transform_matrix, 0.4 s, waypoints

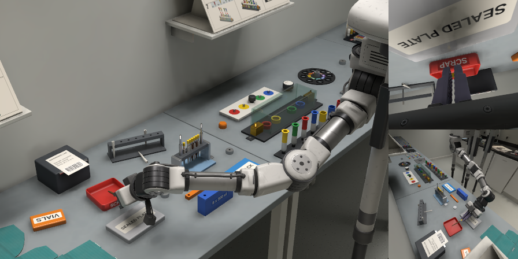R 621 611 45, 72 -9 -69, 13 99 0, 6. Base. Camera -413 1424 1038, 59 -63 -51, -73 -68 0
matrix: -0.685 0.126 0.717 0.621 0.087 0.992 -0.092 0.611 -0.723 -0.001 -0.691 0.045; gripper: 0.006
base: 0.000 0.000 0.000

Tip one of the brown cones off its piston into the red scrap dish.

matrix: -0.689 0.126 0.714 0.633 0.091 0.992 -0.087 0.608 -0.719 0.005 -0.695 0.035; gripper: 0.000
